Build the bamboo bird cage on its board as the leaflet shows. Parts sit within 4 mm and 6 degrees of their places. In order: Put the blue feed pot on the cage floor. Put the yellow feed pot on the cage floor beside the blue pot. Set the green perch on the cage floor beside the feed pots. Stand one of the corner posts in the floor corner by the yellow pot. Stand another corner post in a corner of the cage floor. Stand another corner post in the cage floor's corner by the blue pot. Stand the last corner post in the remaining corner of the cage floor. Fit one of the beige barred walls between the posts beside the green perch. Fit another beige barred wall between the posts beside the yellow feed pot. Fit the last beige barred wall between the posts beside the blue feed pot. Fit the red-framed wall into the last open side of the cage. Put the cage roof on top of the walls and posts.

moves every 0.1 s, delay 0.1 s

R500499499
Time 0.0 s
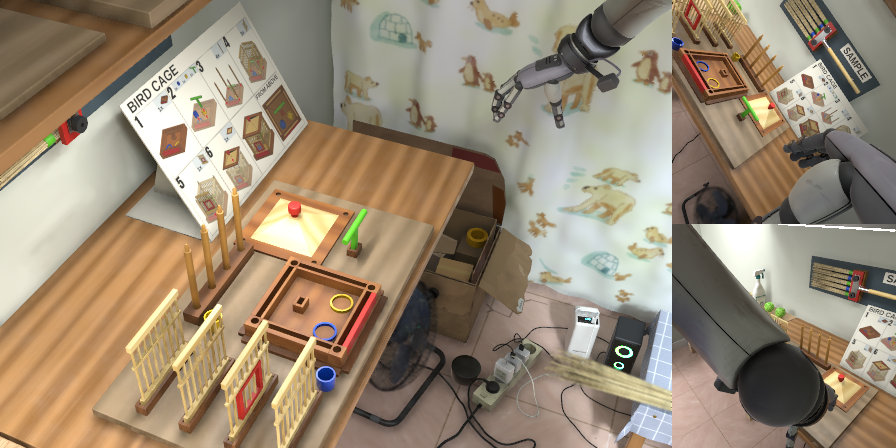C542 R577681516500600500402500520081t513490603i518589604m503590605r489590602e604591456

hold
Ri501500500r500491501
Rm501500500r500464495
Ri502500500m502500500r502447473
Rr502457456
Rr502481464
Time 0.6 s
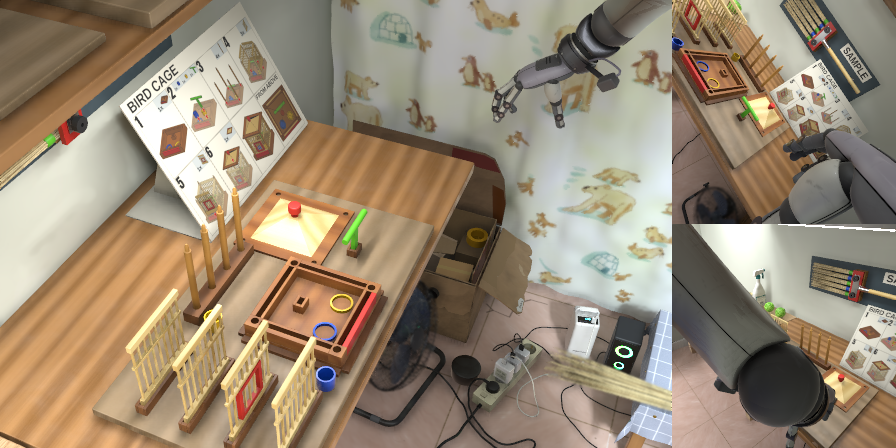C542 R577681516500600500402500520081t513490603i519589604m504590605r489553596e604591456

Rr501496481
hold
Rt500501500i500499500m500499500r500500495
R497497496t500509501i500488501m500491500
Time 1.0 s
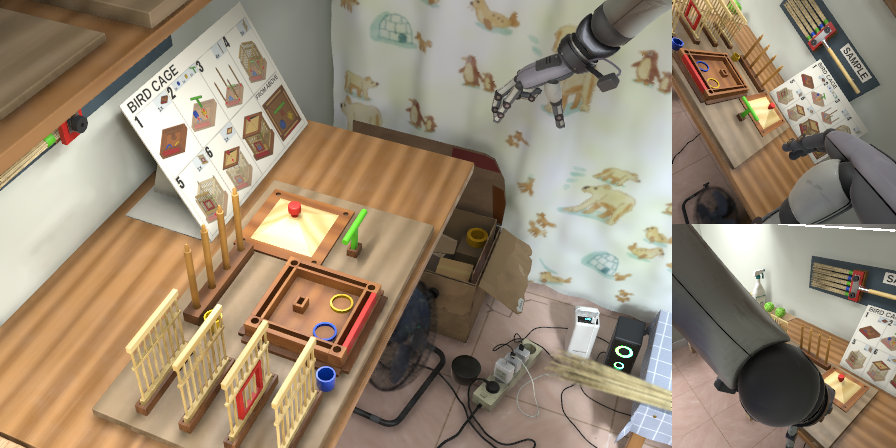C542 R577681516500600500402500520081t513489603i520589604m505590605r492533559e604591456

R493494492500501500500t500512501i500485501m500488500e486498491
R484498483500502500500t500515501i500487500m500488500e480496485
R473507472500504499500t500513500i500489500m500488500e477496482
R462518462500505499500t500511500i500495500m500488500
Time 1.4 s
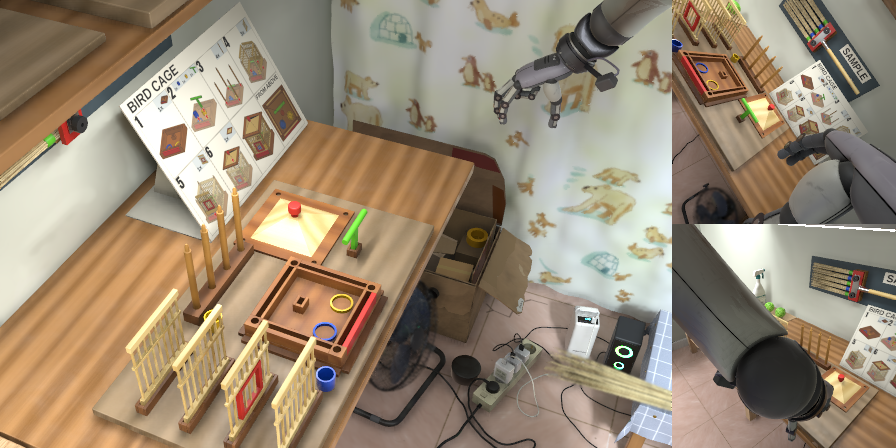C542 R575681514500600500402500521063t513501605i520574605m505578605r491534555e601591454

R455525456500506499500t500506500i500495500m500495500
R452528452500507499500t500504500i500497500m500495500
R451529451499507499500t500504500i500497500m500499500
R451530450499507499500t500501500m500498500
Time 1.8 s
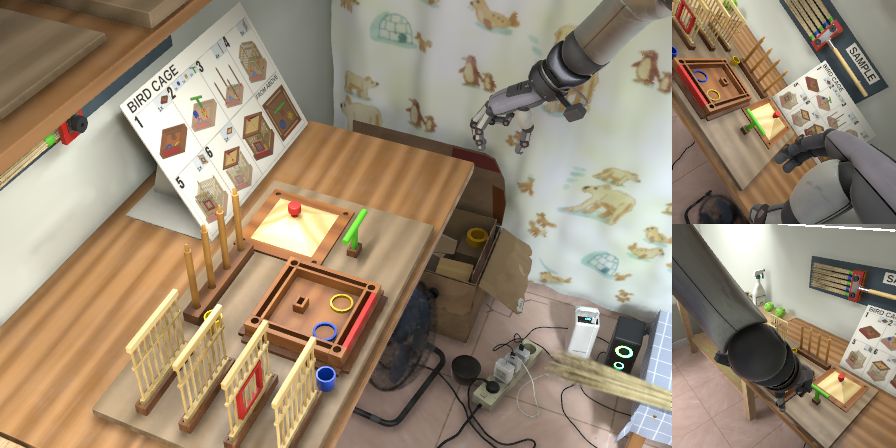C542 R563687502501600500404501527044t513511605i520567605m505569605r491534555e595589448

R451529450499507499500t500505499i500496499m500497499
R451530449499507499500t500499500i501500500m500499500
R451529449500507498500i500501500e463514478
R452530449500507498500e456519469
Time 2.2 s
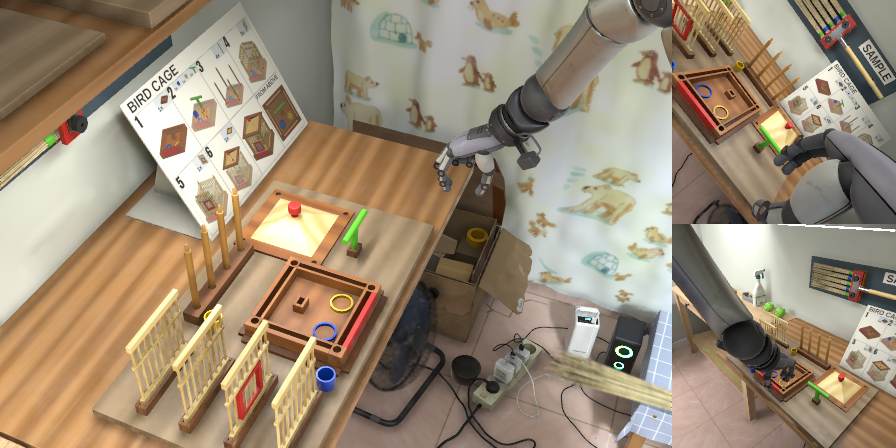C542 R548696487502600499406502534037t513515604i520564605m505566605r491534555e587591444

R451530449500507499500e452523461
R451530450499507499500e452527455
R451530450499507499500e456530452
R451530450499508499500e462532453
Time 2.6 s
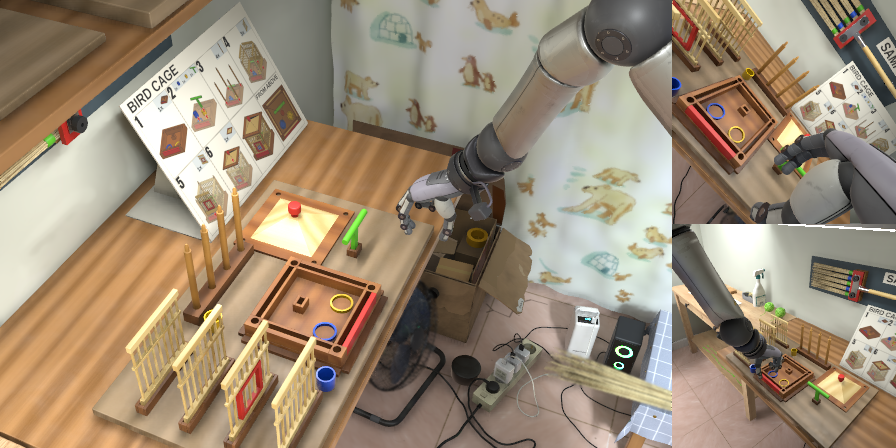C542 R533705472504600499409504541041t513513605i520566605m505566605r491534555e573597433

R451530449499507500500e467534453
R451530449499507500500e472535455
R451530449500507500500e476537458
R451530449500507499500e480538462
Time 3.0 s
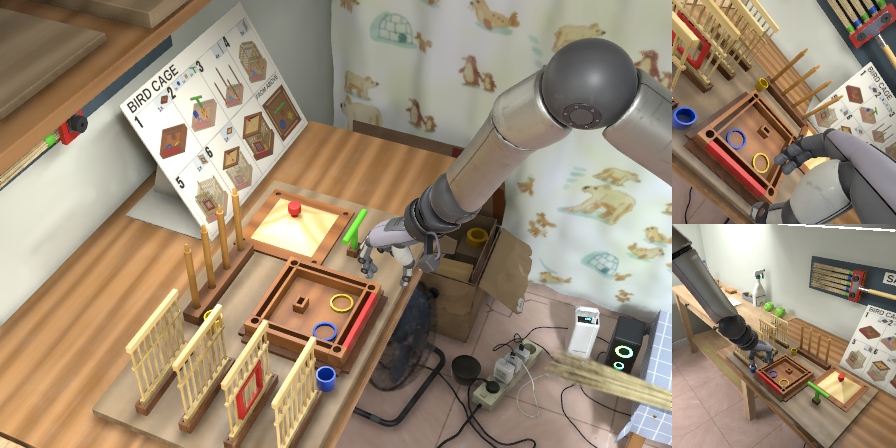C542 R517715457505600497412506548041t513513605i520566605m505566605r491534555e562607419

R451530449500507499500
R455533453499507499500
R462538460499506500500
R473539471
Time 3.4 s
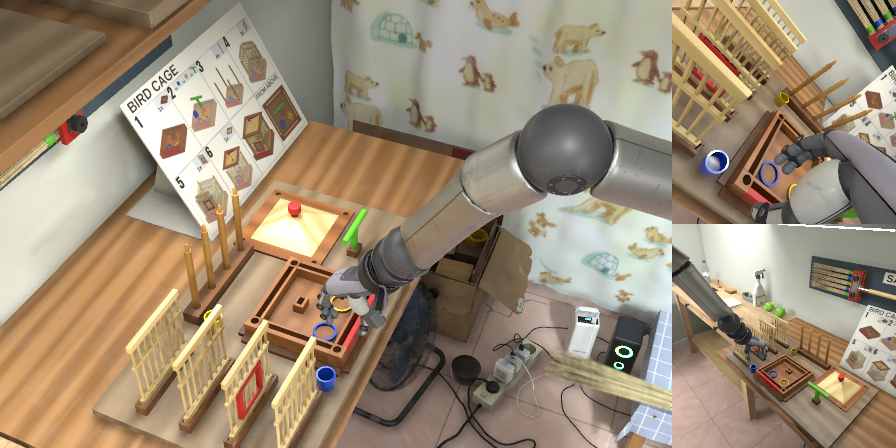C542 R502725442506600497416507554041t513513605i520566605m505566605r491534555e557619408

R485535482
R494525492
hold
hold
